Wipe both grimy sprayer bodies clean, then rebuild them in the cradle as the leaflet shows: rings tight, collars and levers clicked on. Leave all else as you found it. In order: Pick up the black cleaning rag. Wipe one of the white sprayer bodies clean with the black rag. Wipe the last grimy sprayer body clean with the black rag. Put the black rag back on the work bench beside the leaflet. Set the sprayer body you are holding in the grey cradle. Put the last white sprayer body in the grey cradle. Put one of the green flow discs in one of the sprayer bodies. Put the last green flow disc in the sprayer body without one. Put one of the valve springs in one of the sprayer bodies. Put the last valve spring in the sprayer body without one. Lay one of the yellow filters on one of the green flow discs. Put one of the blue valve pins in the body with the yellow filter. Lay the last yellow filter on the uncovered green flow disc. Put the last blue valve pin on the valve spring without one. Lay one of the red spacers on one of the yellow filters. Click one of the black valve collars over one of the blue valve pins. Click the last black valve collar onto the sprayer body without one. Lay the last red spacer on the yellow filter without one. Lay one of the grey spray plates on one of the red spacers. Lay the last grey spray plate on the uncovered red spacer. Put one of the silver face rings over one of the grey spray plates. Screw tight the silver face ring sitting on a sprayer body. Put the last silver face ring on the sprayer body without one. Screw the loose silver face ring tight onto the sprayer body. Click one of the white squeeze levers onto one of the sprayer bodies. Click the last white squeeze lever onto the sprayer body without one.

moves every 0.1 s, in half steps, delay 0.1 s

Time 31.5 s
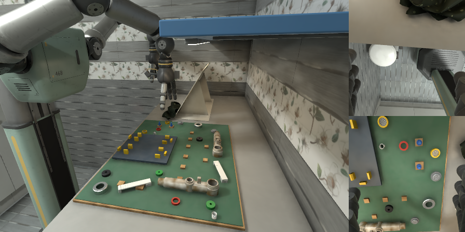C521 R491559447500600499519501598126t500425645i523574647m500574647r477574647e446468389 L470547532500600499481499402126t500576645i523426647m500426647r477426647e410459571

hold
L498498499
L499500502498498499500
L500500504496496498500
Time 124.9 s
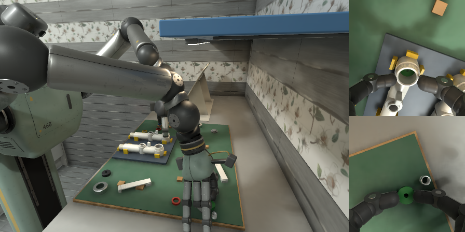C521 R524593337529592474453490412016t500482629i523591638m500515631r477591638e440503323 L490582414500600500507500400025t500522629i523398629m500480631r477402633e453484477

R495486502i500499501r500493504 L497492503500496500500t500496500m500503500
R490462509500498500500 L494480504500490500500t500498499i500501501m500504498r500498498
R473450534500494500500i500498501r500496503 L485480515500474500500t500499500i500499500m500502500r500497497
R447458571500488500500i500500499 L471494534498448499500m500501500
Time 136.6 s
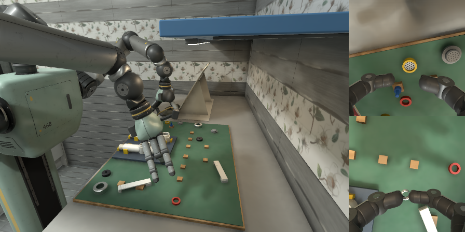C521 R490579371538592491503490401007t500486629i523595636m500510631r477591639e427489318 L489585466500600500590500456029t500524629i523398630m500477631r477397629e440496520

R424496592t500503499i500499501m500495497r500504497e503468572
R431498584r500504497e493462575 L499498497500500500500
R444498568r500503498e496472563
R466498542i500499501
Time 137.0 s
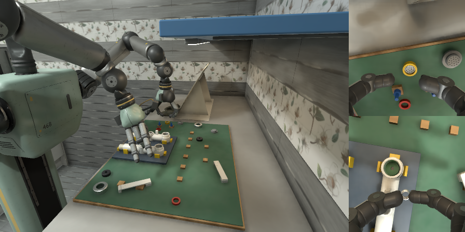C521 R476579389538592491503489401006t500486629i523595636m500510631r477591639e427483330 L489585466500600500590500456029t500524629i523398630m500477631r477397629e440496519

R485500515t500502499m500496498r500503497
Ri500501499r500503497
hold
Rr500504497
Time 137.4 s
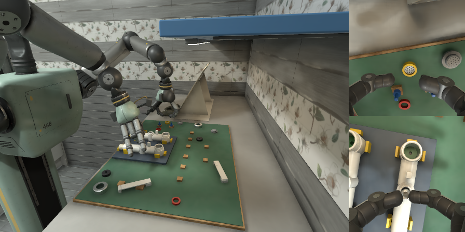C521 R471579394538592492503490401006t500486629i523594636m500510631r477591639e427481335 L489585466500600500590500456029t500524629i523398630m500477631r477397629e441496519

Ri500499500r500505496
L496500498
R497500497i500497502 L498514495
R497504497 L501528492
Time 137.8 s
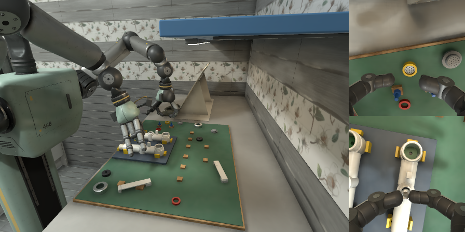C521 R471579395538592492503490401006t500486629i523593636m500510631r477591638e427482335 L489586466500600500590500456029t500524629i523398630m500477631r477397629e441496519

R498506499 L500530494
R498506499 L499522497
R498504499 L496512498
R496504498
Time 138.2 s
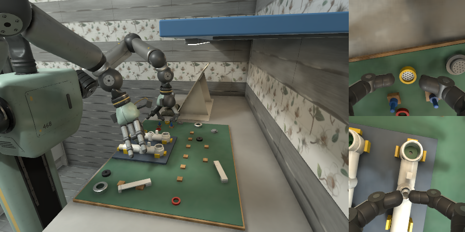C521 R471580394538592492503490401006t500486629i523592638m500510631r477591638e428482335 L489591465500600500590500456029t500524629i523398630m500477631r477397629e443498519

R496506498
R496508498 L498498499
hold
R499500497
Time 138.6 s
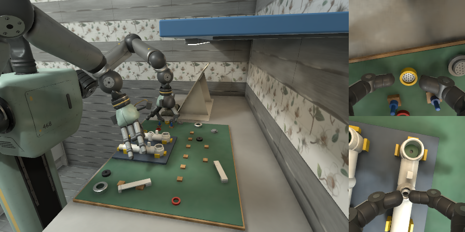C521 R471582394538592492503490401006t500486629i523591638m500510631r477591638e429483336 L489592465500600500590500456029t500524629i523398630m500477631r477397629e443499519

hold
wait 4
L497496497
R497498497
hold
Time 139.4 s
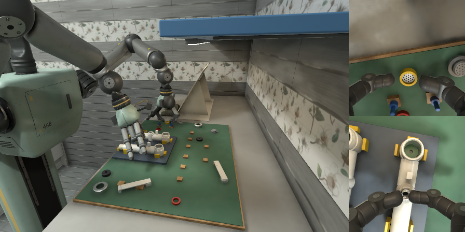C521 R471582394538592492503490401006t500486629i523591638m500510631r477591638e428483335 L489592465500600500590500456029t500524629i523398630m500477631r477397629e443499519

hold
hold
Rt500501499m500498499r500503498 Lt500495500m500504500
Rt500499500m500499500r500501500 Lt500494500m500505500
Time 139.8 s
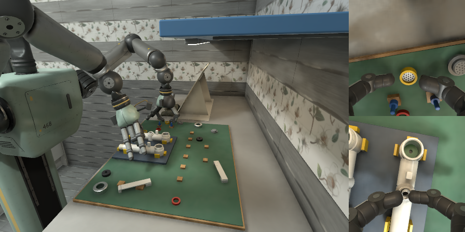C521 R471582394538592492503490401006t500486629i523591638m500510631r477591638e428483335 L489592465500600500590500456029t500524629i523398630m500477631r477397629e443499519

Rm500501500 Lm500505500
Rt500499500 Lt500496500m500505500
Rt500498500i500503498m500504500r500502498 Lm500505500
Rt500496500i500507495m500506500r500507495 Lt500498500m500505500
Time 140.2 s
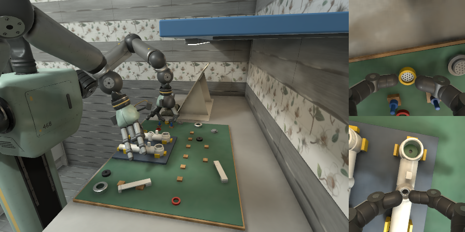C521 R471582394538592492503490401008t500485629i523592638m500510631r477592638e428483335 L489592465500600500590500456017t500518629i523398630m500483631r477397629e443499519

Rt500497500i500508494r500508493 Lt500501499m500501499
Ri500507494r500508494 Lt500499498i500501500m500504497r500501501
Ri500505496r500504496 Li500504503m500505497r500505504
Lt500498498i500506505r500507506
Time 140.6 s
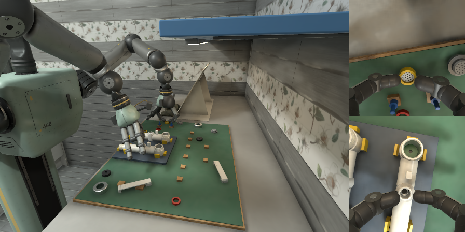C521 R471582394538592492503490401016t500482629i523599632m500515631r477598633e428483335 L489592465500600500590500456016t500519629i523399631m500485631r477397629e443499519

Ri500502498 Lt500496498i500505504m500505498
Rr500503498 Lr500506505
Rr500502498 Li500502501r500506504
Rt500501500i500503497r500504496 Lr500504503
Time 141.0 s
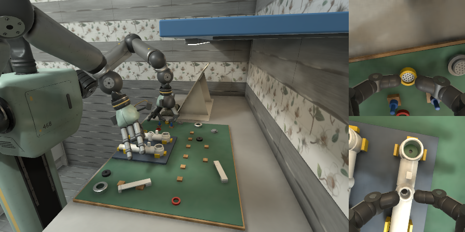C521 R471582394538592492503490401017t500482629i523600632m500516631r477599633e428483335 L489592465500600500590500456016t500519629i523408638m500485631r477405636e443499519

hold
R499492497t500497500i500504496m500504500 L499486497500504500500r500504502
R500478494500502500500t500494500m500507500r500502499 L499464493500514500500r500503502e491480490
R512470475502508505500t500494500i500504496m500506500 L498454462500532500500e499466470
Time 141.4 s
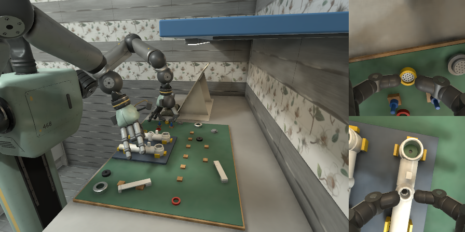C521 R471582394538592492503490401017t500482629i523600632m500517631r477602630e428483335 L489591465500600500589500455016t500519629i523413641m500485631r477409639e443498519

R531474446505518513500i500504496 L498462415500554500500r500503502e522462436
R545480421506524517500 L502472380500570500500r500502501e536462411
R551484413506524517500 L503480370500572500500e536466400
R545482426505522515500 L502482373500572500500r500501500e536476400
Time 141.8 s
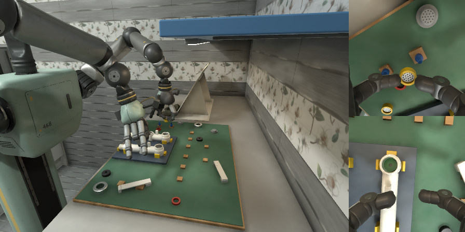C521 R479576381527596490490493401028t500477629i523599632m500522631r477603629e426484325 L489583446500600500562500421016t500519629i523413641m500485631r477413641e448488501

R531484446502516512500 L499482374498572499500r500502501e539494404
R518490466500510506500 L499484387498564499500r500503502e532498411
L499486411498548499500
R499498497 L500490442498528499500
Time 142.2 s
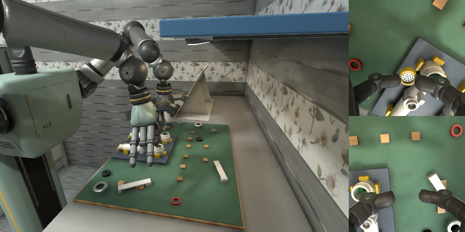C521 R486574371519598489480493402029t500476629i523599632m500522631r477603629e426485322 L490579420500600501516501401016t500519629i523413641m500485631r477415642e454486481

L497496475500512500500
L497498497
L499498502498500499500r500499499
L499498502
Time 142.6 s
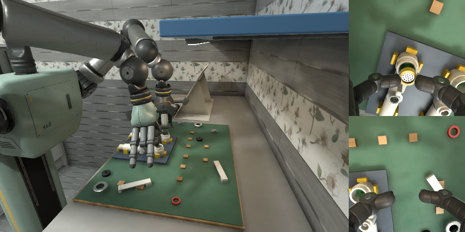C521 R486574371519598489480493402029t500476629i523599632m500522631r477603629e426485322 L490579414500600501507501400016t500519629i523413641m500485631r477416643e454486478

hold
Lr500501500
hold
L497502501r500502501
L500506500
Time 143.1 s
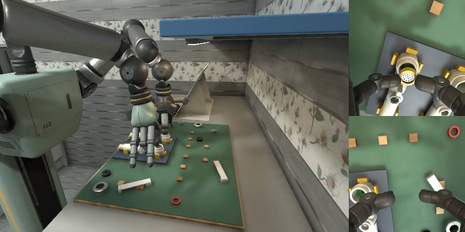C521 R486574371519598489480493402029t500476629i523599632m500522631r477603629e426485322 L490579414500600500507500400016t500519629i523413641m500485631r477417642e454486479

L500508500
L498506499
L496506500
L497504501
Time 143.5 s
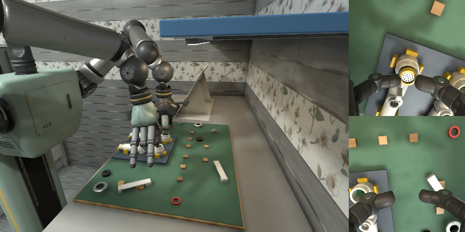C521 R486574371519598489480493402029t500476629i523599632m500522631r477603629e426485322 L490581414500600500507500400016t500519629i523413641m500485631r477418643e455487479

L497504501
L498504499
L498502499
hold
